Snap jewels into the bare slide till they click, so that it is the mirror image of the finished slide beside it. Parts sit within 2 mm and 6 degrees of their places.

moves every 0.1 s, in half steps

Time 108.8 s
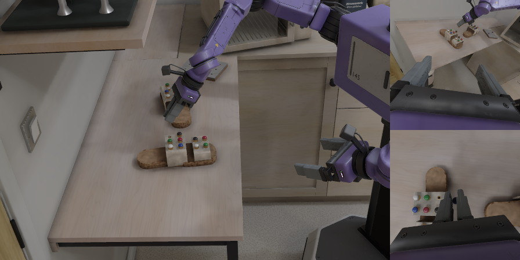C537 R462731575442580485475500597013e537664652 L554694477436538567569491572094e623627502

R498500481
R496502462
R496506444
R495510443500498500500
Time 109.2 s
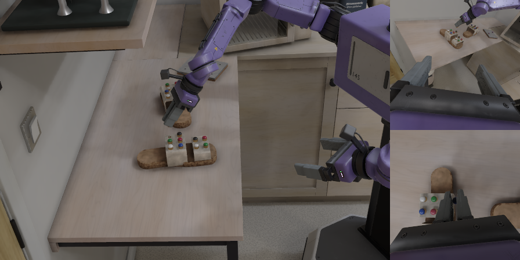C537 R462732569443581485475500597013e536664647 L554694477436538567569491572094e623627502

R496516453
R497520466
R499522483
R499522494
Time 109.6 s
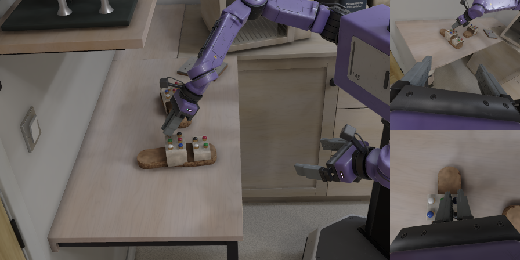C537 R461735563443581485474500597013e534666641 L554694477436538567569491572094e623627502

R498524501
R496526502
R495532503
R493534503
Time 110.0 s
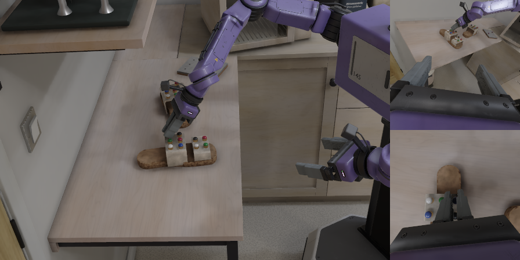C537 R461737563442580484474500597013e534668640 L555693477436538567569492571094e623627502

R493536503
hold
hold
R496518502
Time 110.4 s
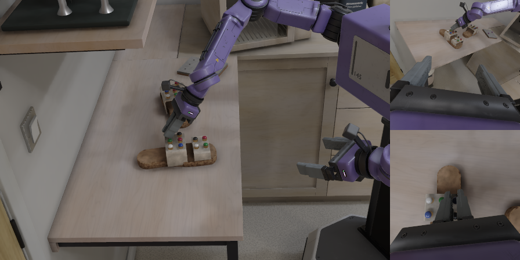C537 R461737563441579484474500596013e534668640 L555693477436538567569492572094e622627502

R500504500502502495510
R500500500502502495505
hold
hold
